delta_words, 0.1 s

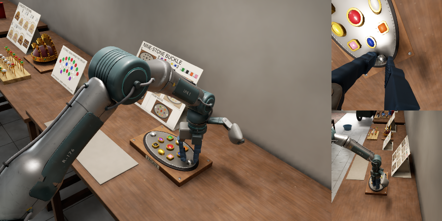R 155 725 819, 4 100 0, 100 -4 -6, 27. Base. Camera 785, 4 54 84, 100 -7 0

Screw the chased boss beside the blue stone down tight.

R left 1 up 2 away 6 ccw 28 tipright 1 open 3 B500500500
